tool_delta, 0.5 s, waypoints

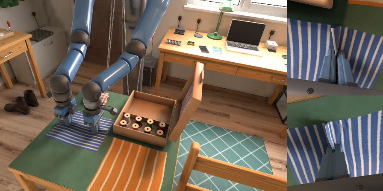R -303 672 613, 0 100 0, 27 0 96, 2. L -169 672 574, 0 100 -1, -27 -1 -96, 7. Base. Camera 1465, 5 62 79, 100 -8 0

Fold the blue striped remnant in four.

R500500505500500500502 L500501505501500500497 B500500500
